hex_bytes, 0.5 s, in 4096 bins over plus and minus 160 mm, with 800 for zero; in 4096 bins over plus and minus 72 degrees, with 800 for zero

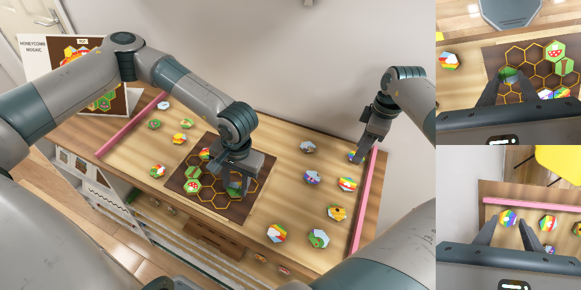R 416 624 493, 0 100 0, -53 0 -85, 56. L 23 625 374, 0 100 0, -87 0 49, 45. Base. Camera 674, -3 76 65, 100 4 0

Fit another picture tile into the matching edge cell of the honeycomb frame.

7FC7ED8E18008008009057FD8028AD7F57F780EBA4800800800
